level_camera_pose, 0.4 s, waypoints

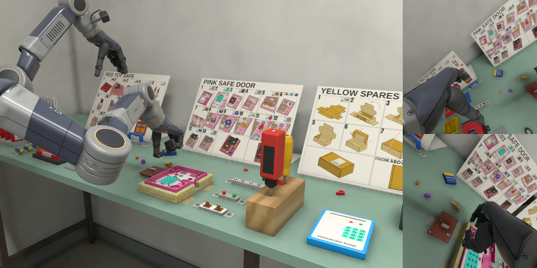R -114 362 1052, 0 100 0, 59 0 81, 11, tips 17 28 106, 18 64 106, 6 44 74, -10 40 65, -21 40 59. L -302 111 1199, 0 100 0, -57 0 -82, 96, tips 15 12 123, 21 -106 124, 4 -106 125, -13 -107 122, -28 -104 102. Base. Camera 428, 0 27 96, 100 1 0
R472591513500600500559500581011t500500500i500500500m500500500r500500500l500500500 L425528550500600500443500418096t500500500i500500500m500500500r500500500l500500500 B500500500

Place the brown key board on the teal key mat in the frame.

R471592513500600500558500581008t500501500i500499500r499500501l500500501
